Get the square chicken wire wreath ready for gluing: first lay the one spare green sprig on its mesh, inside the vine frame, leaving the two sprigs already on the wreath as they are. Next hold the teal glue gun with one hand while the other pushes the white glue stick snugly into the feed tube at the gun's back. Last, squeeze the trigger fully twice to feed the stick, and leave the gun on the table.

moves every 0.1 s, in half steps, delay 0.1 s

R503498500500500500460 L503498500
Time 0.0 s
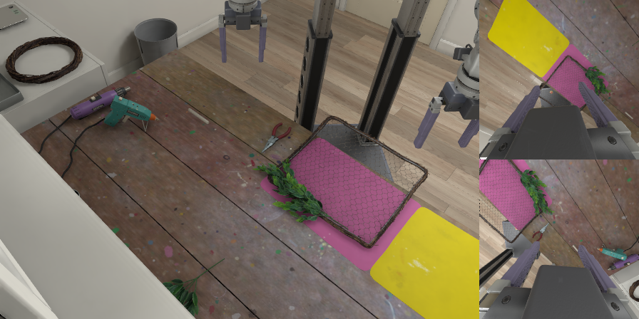C550 R502648450500600500400500498080e519585468 L602648377500600500400500498080e611585400

R494498485500504500460 L495498494494508502500
R483498460498512501460 L486498481486520505500
R471498434500520503500 L474496469479534506500
R464498415500524503460 L466492458472544506500
R461496402497526502461 L462486453468548507500
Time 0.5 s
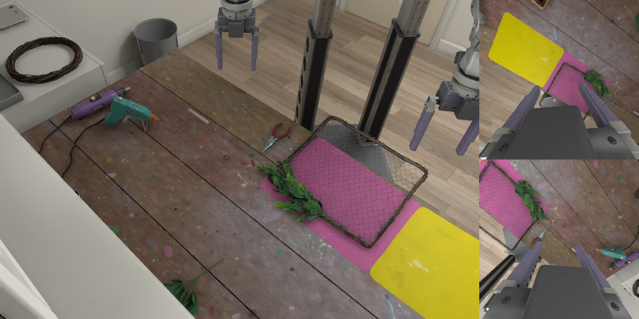C550 R498648439499600500400499509065e516586461 L597648372496599489401498517080e610586401

R462496399497528502500 L464480455465548504500
R466496398497528502500 L460476457464548502500
R469498398497528502500 L460472460463548500500
R470498397497528502500 L462468459460546497500
R474496395497528502500 L463464460460546493500
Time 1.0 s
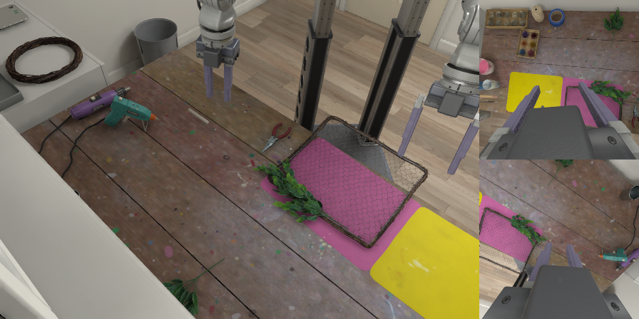C550 R487648411497600498406498534030e505585435 L586643360483591462419509558080e608585406

R476496395497528502500 L464460465458544491500
R479496396494526502500 L463456468458542491500
R482496396494526502500 L463450470456540488500
R485496394496526501500 L465446474455540486500
R487496392496526501500 L468444477454538485500
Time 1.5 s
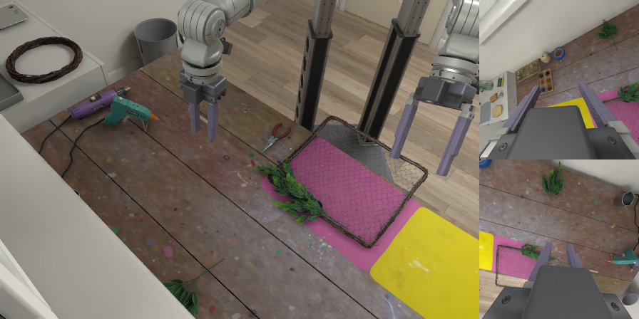C550 R481648382495600496418498557030e499585409 L576632350471573439449542575080e605585410

R488496394496526501500 L469442478454534485500
R494496402496524501500 L470442483455530484500
R495496414496522501500 L474446489458524484500
R498496431497518502500 L481454494466518488500
R500496450498512501500 L488464497476514491500
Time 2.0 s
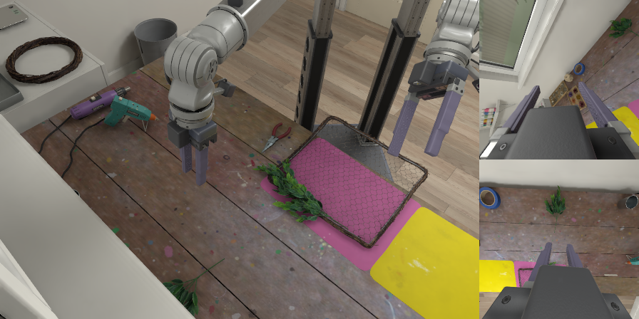C550 R478648356493600494433499574030e495585383 L567618345461551423479576561080e604585415

R501494472497508500500 L494476499485508494500
hold
hold
hold
hold
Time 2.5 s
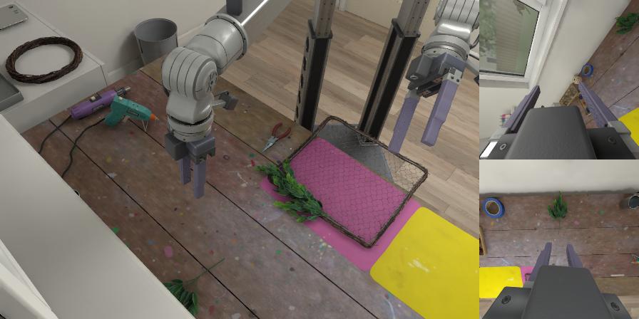C550 R478648350493600494437500577030e495585376 L566614344459546421485582555080e603585416

hold
hold
L505496504
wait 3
R503498500 L504498502
R503504500 L504502502
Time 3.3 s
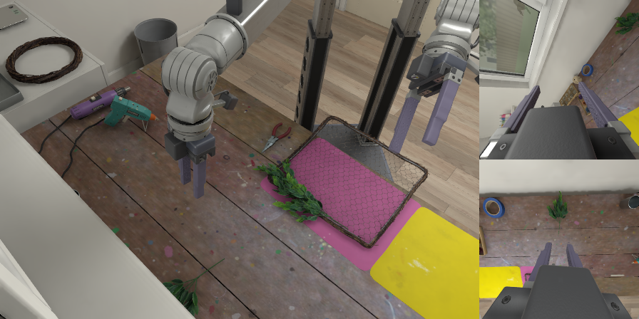C550 R478648350493600494437500577030e495585377 L566614345459546421484582555080e603585416

R504512502e502516499 L504510502e502516499
R502520503e502524499 L501520502e500524500
R501526502e500530500 L501528502e500530500
R501534502e500536500 L501534502e500536500
R501542502e500542500 L502542503e502542499
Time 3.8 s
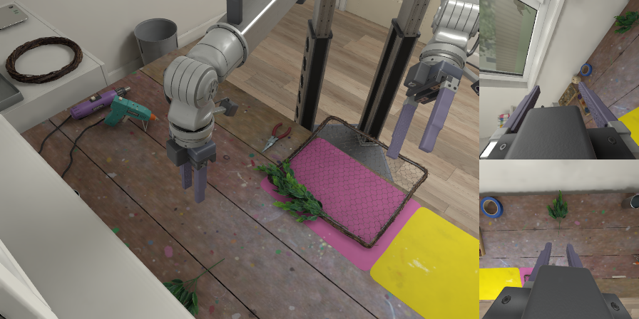C550 R478653350493600494437500577030e495590376 L566619345459546421484582555080e604590416

R504548502e499544498 L502548503e500544497
R504552502e500544497 L504552502e499544496
R503554500e500544497 L503552500498500501500e499544496
R501552502e499544498 L503546500e500544497
R501554502e500544500 L502546503e500544500
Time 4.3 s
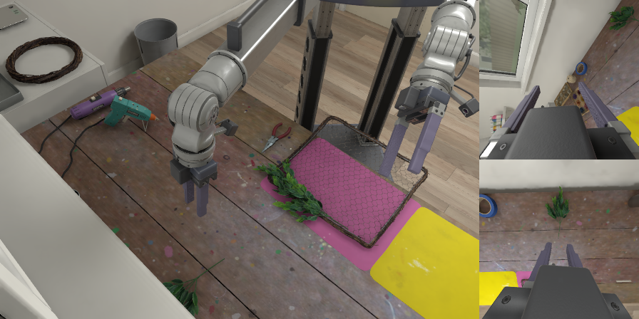C550 R478665350493600494437500577030e495602376 L566632345459547422485581557080e603602416

R502552503e500544500 L502546503e500544500
R502552503e502544499 L502546503e500544500
R501554502e502544499 L501548502e499544498
R503554500e500544497 L501548502e499544498
R503554500e502544499 L503548500e502544499
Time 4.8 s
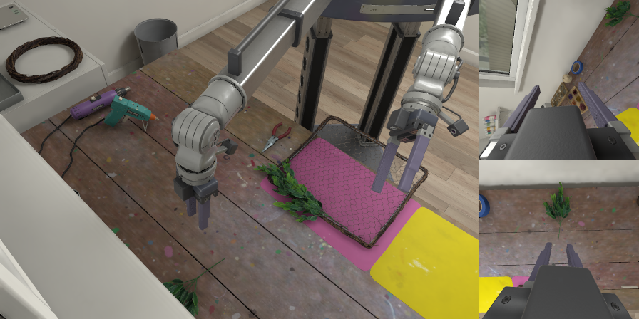C550 R478677350493600494437500577030e495615376 L566644345459547422485581557080e603615416

R501552502e502544499 L504544502e503544500
R501552502e500544500 L504544502e501544502
R502552503e500544500 L502544503e500544500
R502552503e502544499 L501546502e500544500
R503552500e502544499 L501546502e500544500
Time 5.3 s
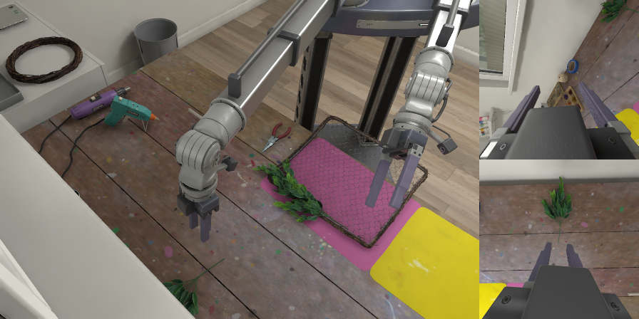C550 R478690350493600494437500577030e495627376 L566657345459547422485581556080e603627416

R503552500e502544499 L502546503e500544500
R501554502e500544500 L502548503e500544500
R501552502e500544500 L503546500e502544499
R501554502e500544500 L503546500e500544497
R504554502e502544499 L504546502e500544500
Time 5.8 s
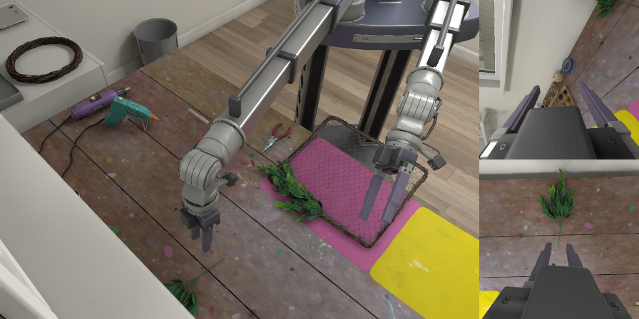C550 R478702350493600494437500577030e495640376 L566669345459547422485581557080e603640416

R504552502e502544499 L502546503e500544500
R501552502e502544499 L501546502e500544500
R501552502e500544500 L501544502e499544498
R501554502e500544500 L501546502e500544500
R501552502e500544500 L501546502e500544500
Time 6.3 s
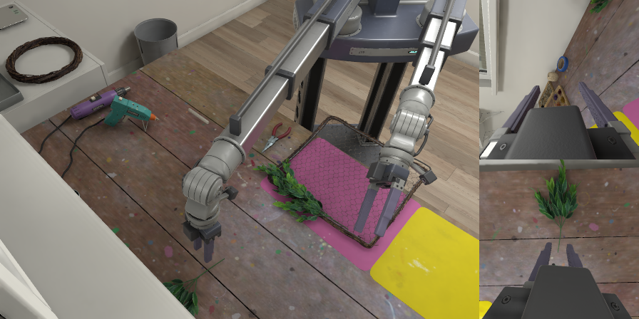C550 R478715350493600494437500577030e495652376 L566682345459547422485581556080e603652416

R501546502e502544499 L501540502e501544502
R501538502e503542500 L504532502e502542503
R503526500e503530500 L504522502e502530503
R503512500e502518499 L503512500e502518499
R501502502e502506499 L501502502e500506500
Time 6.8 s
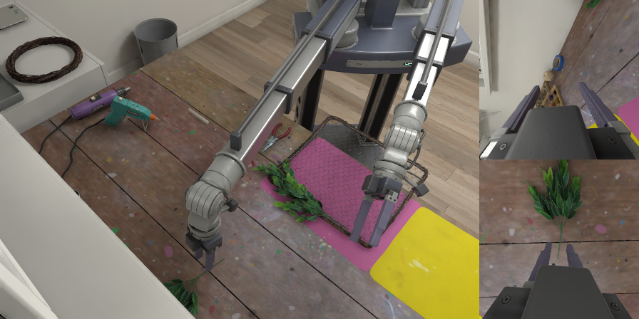C550 R478726350493600494437500577030e495663376 L566692345459545421484582555080e604663416

hold
hold
R497496502
R494496505501502502500
R494496505
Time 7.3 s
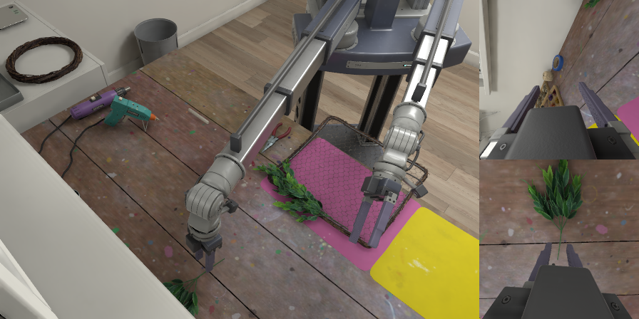C550 R478727350493600494437500577030e495664376 L566693345459545421484582555080e604664416

hold
hold
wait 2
R501498502 L503498500
R503506500e501510502 L503508500e502510499
R503522500e501526502 L501524502e500526500
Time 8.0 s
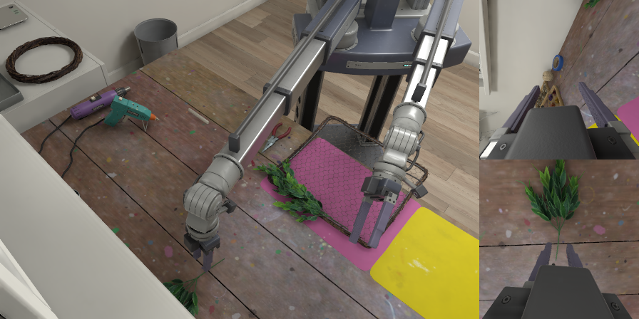C550 R477727351492600494437499578030e494664376 L566693345459545421484582555080e604664416

R501538502e498538501 L501540502e500538500
R501548502e498546501 L501548502e499546498
R501550502e498544501 L502548503e500544497
R503544500e500544500 L502542503e501544502
R501532502e501536502 L501528502e501536502
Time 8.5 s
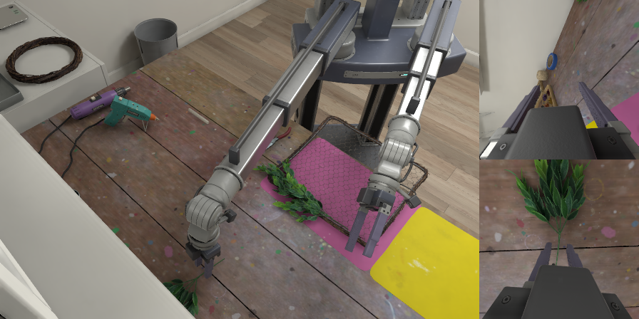C550 R477738351492600494437499578030e494674376 L566705345459546421485581556080e603674416

L503512500
R501498502
L501498502
R501498502
hold
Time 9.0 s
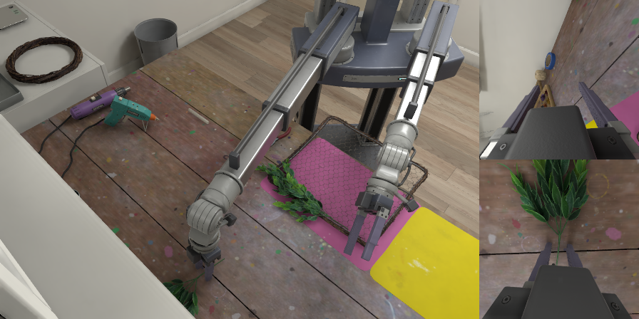C550 R477741351492600494437499578030e494679376 L566708345459546421484582556080e604679416

R503498500
hold
R501496502500500500470
hold
hold
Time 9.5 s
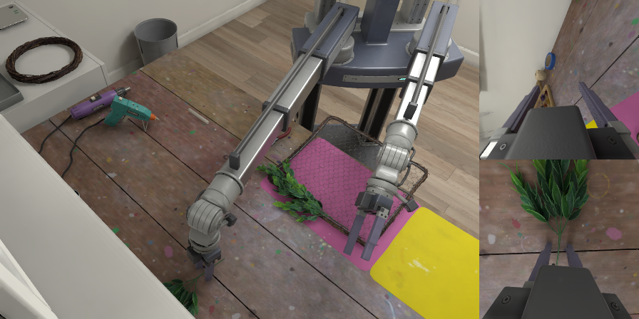C550 R477742351492600494437499578030e494679376 L566708345459546421484582555080e603679416

hold
hold
hold
hold
hold
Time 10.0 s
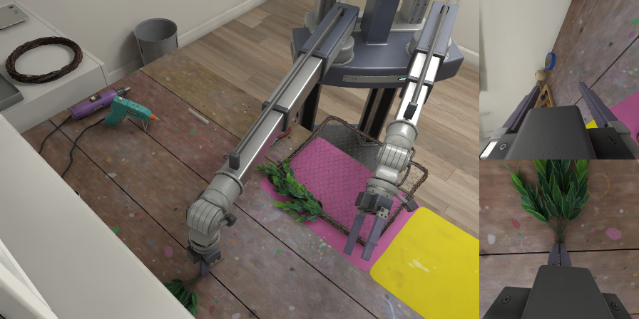C550 R476742351492600494437499578002e494679376 L566708345459546421484582555080e604679416

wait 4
R503490500e500494500 L501490502e500494500
R503474500e500478500 L501474502e500478500
R503456500e501464502 L501456502e500464500
R501444502e501454502 L503446500e501454502
R501442502e502454503 L503442500e501454502
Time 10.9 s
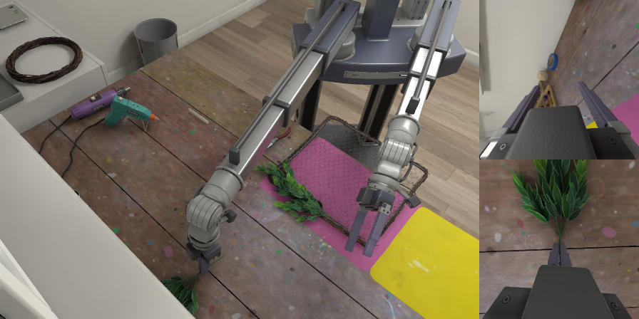C550 R477736351492600494437499578002e494675376 L566702345459545421484582555080e603675416

R501444502e501456502 L504446502e501456502
R501452502e500456500 L502458503e500456500
R501468502e500472500 L501474502e499472498
hold
hold
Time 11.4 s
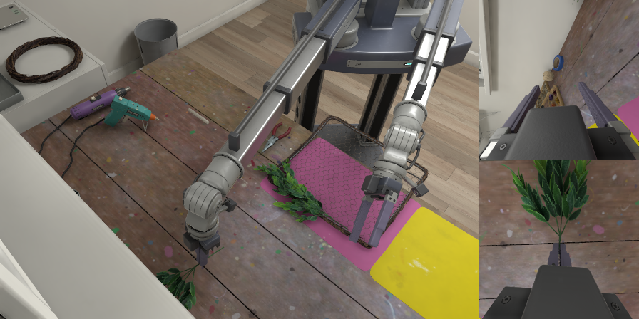C550 R477726351492600494437499578002e494663376 L566692345459546421484582555080e603663416

hold
hold
R508496504500498500500
R531496514500486500500
R556496528498470501500
R584496542498456501500
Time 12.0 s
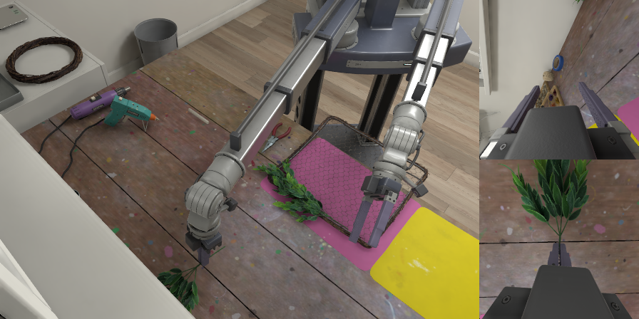C550 R479726352493600494434499575002e496663378 L566692345459546421484582555080e603663416

R601496552500448500500
R606498558500444500500
R605498564500442500500
R603498568500442500500
R599498568502444499500
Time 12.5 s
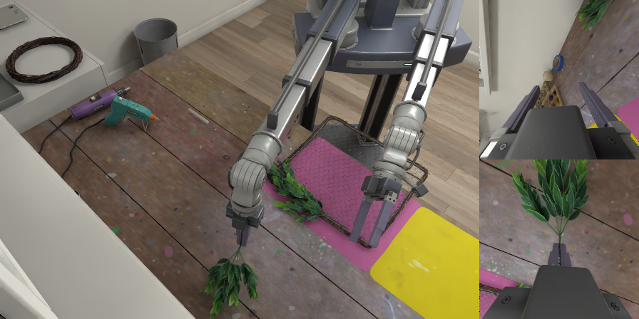C550 R504726366495599491407499536002e518663394 L566692345459546421484582555080e603663416

R598498571502444499500
R596498575500442500500
R593498578500442500500
R591498582500442500500
R588498584500442500500
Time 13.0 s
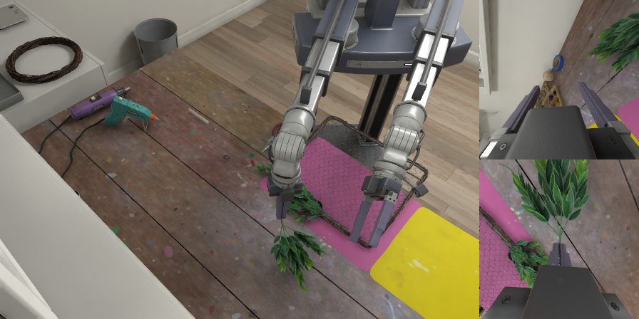C550 R530726385501599490401499483002e539663415 L566692345459546421484582555080e603663416

R583498588500444500500
R580498590500444500500
R578498591502444499500
R575498594502442499500
R568498594500444500500
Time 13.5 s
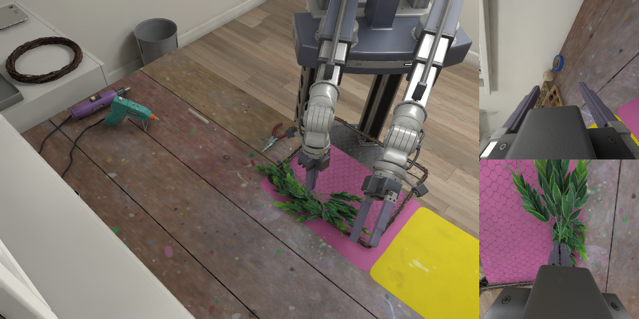C550 R553726409506600492424499435002e556663438 L566692345459546421484582555080e603663416

R559498588500450500500
R550498577500456500500
R536498558502466499500
R523500540502476499500
R513500520500488500500
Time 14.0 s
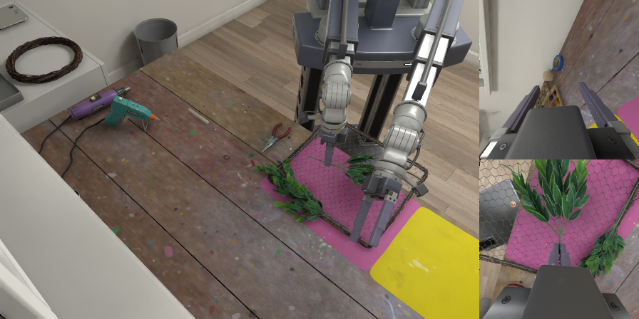C550 R567726431508600495459499409002e567663458 L566692345459545421484582555080e603663416

hold
hold
hold
R501504502 L501502502
R501516502e500518500 L501516502e500518500
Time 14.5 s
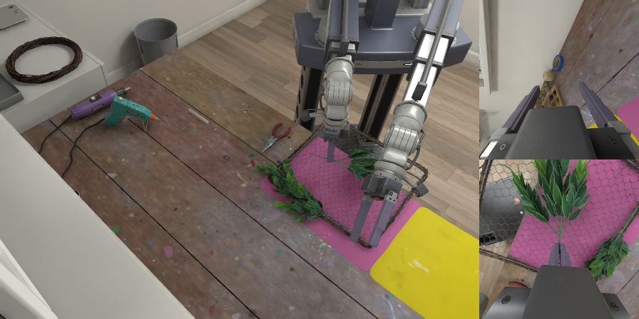C550 R569726433509600496464499407002e569663460 L566692345459545421484582555080e603663416

R500534500e500534500 L501532502e500534500
R500546500e499544498 L502546499e499544498
R500548500e500546500 L502548499e499546498
R501542502e500544500 L501540502e500544500
R503530500e500532500 L501528502e501532502
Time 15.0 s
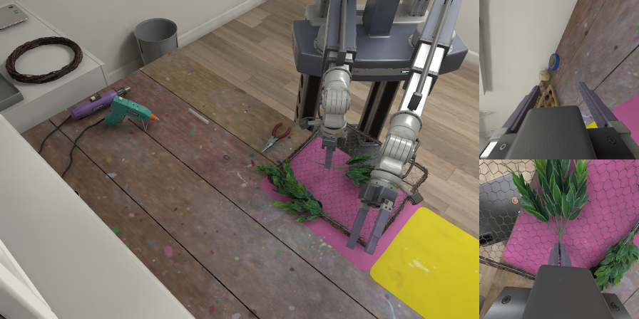C550 R569735433509600496464499407002e568672460 L566701345459546421484582556080e603672416

hold
hold
hold
hold
R500498500500500500522
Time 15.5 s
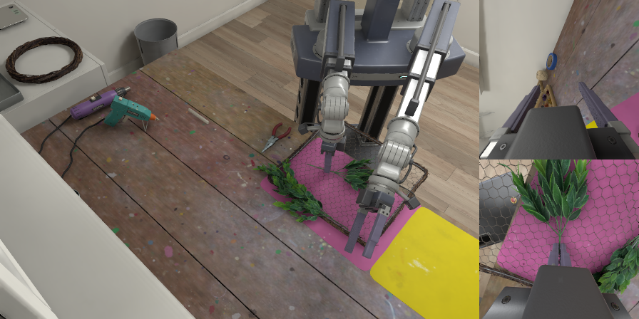C550 R569739433509600496464499407002e569676460 L566705345459545421484582555080e604676416

hold
hold
R501498502
hold
hold
hold
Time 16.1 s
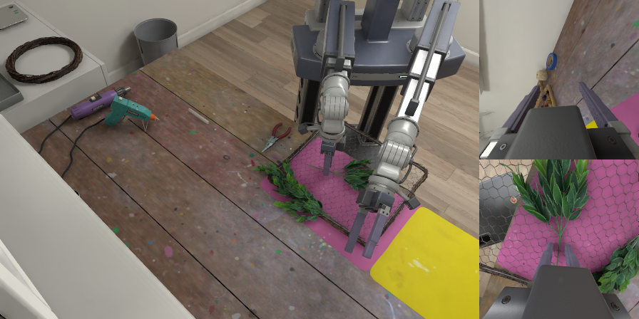C550 R569739433509600496464499407024e568676461 L566705345459545421484582555080e604676416

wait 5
R501496502 L501496502
R501484502e500486500 L501484502e500486500
R503468500e500470500 L501468502e500470500
R503456500e499460498 L500456500e500460500
R500454500e499458498 L500454500e500458500
R500464500e499466498 L501464502e500466500
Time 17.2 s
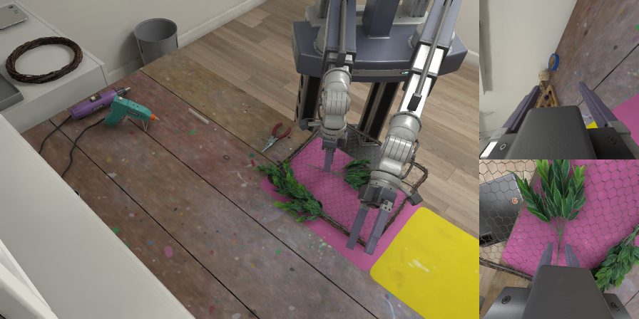C550 R569733433509600496464499407024e569671461 L566700345459545421484582555080e603671416

R500482500e500484500 L501480502e501484502
hold
hold
R501498502
hold
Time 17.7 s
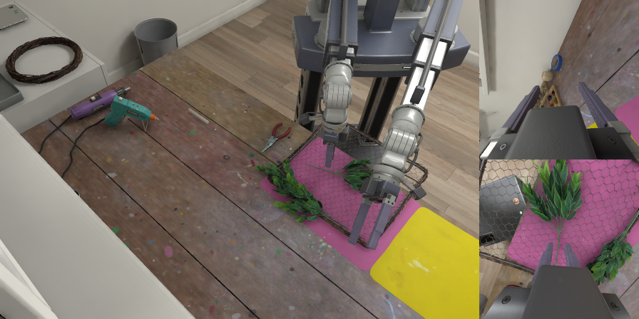C550 R569729433509600496464499407024e569666460 L566695345459545421484582555080e603666416

R498498501500500500510
R471498502500502500500
R438498504501506502500
R406498511500510503500
R386498518500512503500
R378498527501512504500
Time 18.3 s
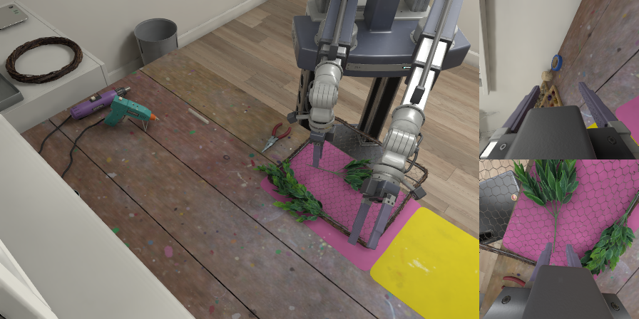C550 R556729434508600495460499408033e559666461 L566695345459545421484582555080e603666417

R377498532502512506500
R378498541502512506500
R382498549501512504500
R385498556501512504500
R388498561502512503500
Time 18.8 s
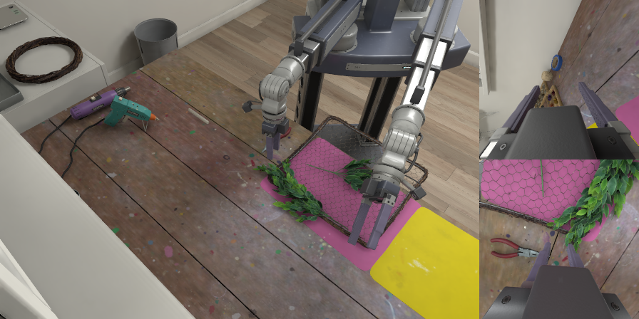C550 R523729444505600495450498414034e535666468 L566695345459545421484582555080e603666416

R395498566504512505500
R398498574504512505500
R403498580502512503500
R405498586502512503500
R411498592504512502500
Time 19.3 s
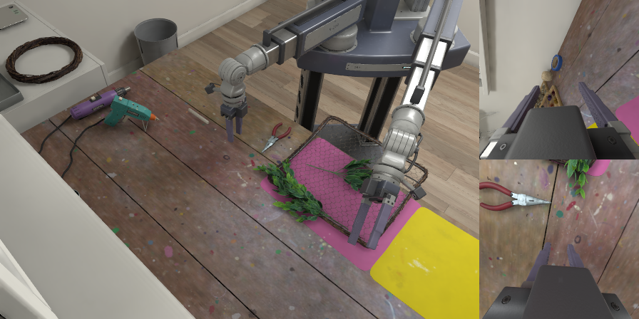C550 R494729463502600496440498420034e512666481 L566695345459545421484582555080e603666416

R419498596504512502500
R430498590502510503500
R441496582502510503500
R458496564504508502500
R474498545
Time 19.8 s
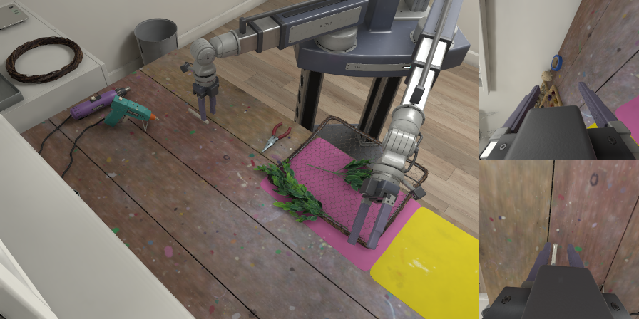C550 R473729487500600498432499427034e496666499 L566695345459545421484582555080e603666416

R488498524501502502500
R497498510
hold
hold
hold
R502508499e500510497 L503508500e502510499
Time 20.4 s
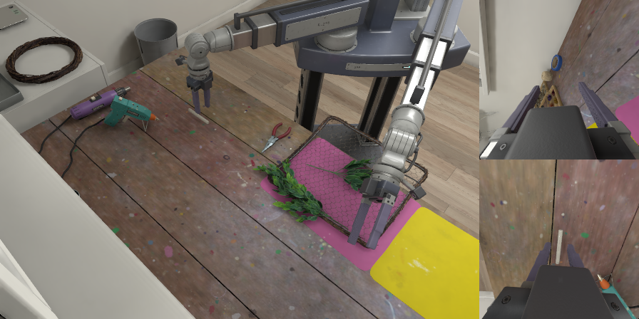C550 R469729493500600499431499428034e493666503 L566695345459545421484582555080e603666416

R502524499e499526498 L503524500e502526499
R503540500e499538498 L502540499e502538499
R503546500e499544498 L502546499e499544498
R503544500e499546498 L503544500e500546500
R500536500e499538498 L503534500e501538502
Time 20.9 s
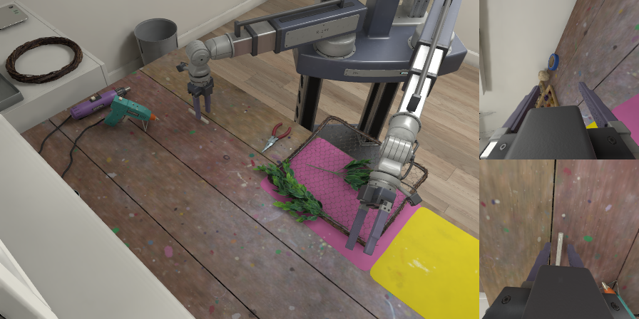C550 R469737493500600499431499428034e493674503 L566703345459546421484582555080e603674416

R500518500e499520498 L503516500e500520500
hold
hold
R503500500
hold
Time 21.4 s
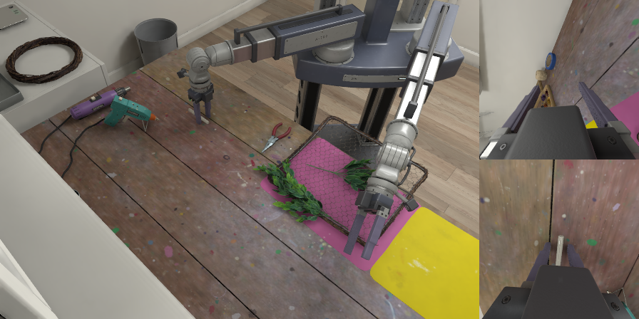C550 R469741493500600500431500428034e492679503 L566707345459545421484582555080e604679417

L502500499
hold
R500498500500500500466
hold
hold
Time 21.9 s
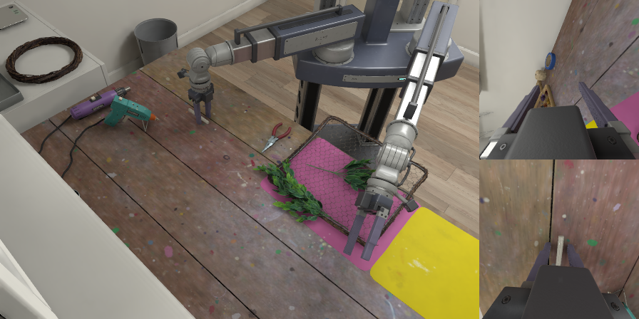C550 R469742493500600499431499428034e492679503 L566707345459545421484582555080e604679416

hold
hold
hold
hold
hold
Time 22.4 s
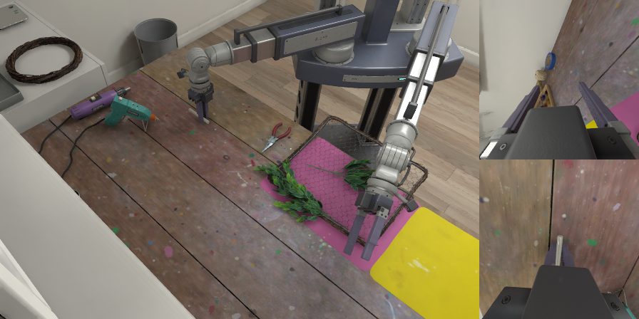C550 R469742493500600499431499428010e492679503 L566707345459545421484582555080e604679416

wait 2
R503494500 L501494502
R503484500e502488499 L501484502e501488502
R502472499e500474500 L503472500e500474500
R502458499e500464500 L503458500e501464502
R503446500e500456500 L503446500e501456502
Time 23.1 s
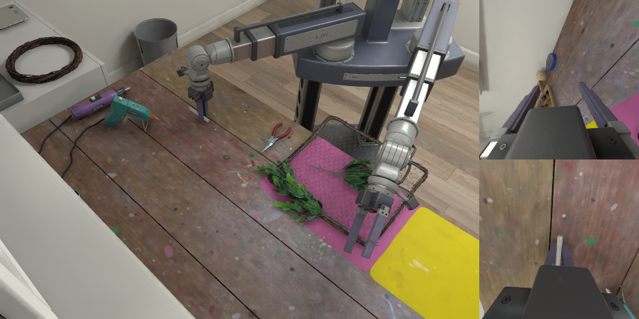C550 R469739493500600499431499428010e492676503 L566705345459545421484582555080e603676416

R501438502e500454500 L503440500e502454503
R501440502e500456500 L503444500e501456502
R502440499e500456500 L502446499e501456502
R503440500e500456500 L502446499e500456500
R503438500e500456500 L503448500e501456502
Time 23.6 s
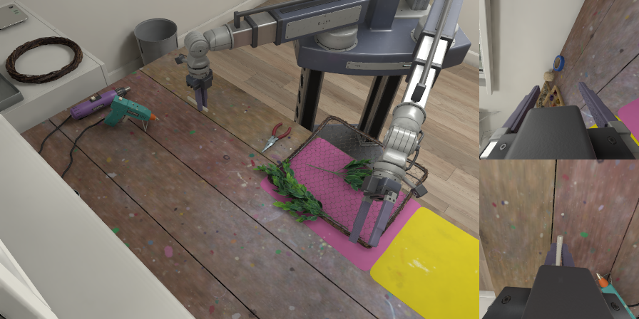C550 R469727493500600499431499428010e492664503 L566691345458544420484583554080e604664417

R501440502e500456500 L503448500e501456502
R502440499e500456500 L503448500e500456500
R502440499e500456500 L503450500e500456500
R503444500e500456500 L501452502e500456500
R501452502e500456500 L500460500e498456497
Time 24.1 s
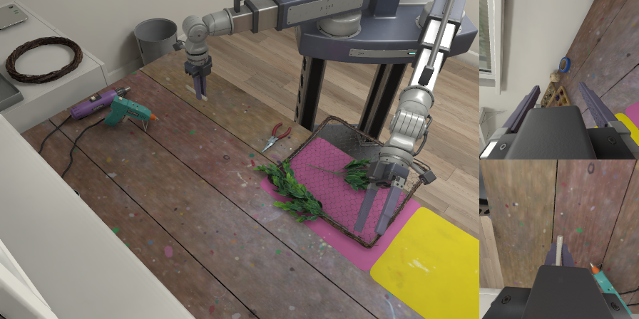C550 R469714493500600499431499428010e492651503 L566679345459544420484583554080e604651417

R501466502e500470500 L502474499e498470497
L503488500
L503498500
hold
hold
